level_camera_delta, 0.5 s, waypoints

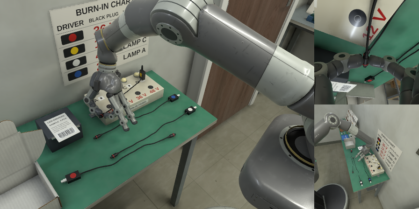R -142 690 680, -8 94 -32, 92 -6 -39, 8, tips 0 -18 158, 30 112 167, 0 13 160, -30 110 168. Base. Camera 754, 6 67 74, 100 -8 0

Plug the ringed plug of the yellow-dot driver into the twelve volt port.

R501530502500500499492t500502499i500503497m500497498r500500500 B500500500
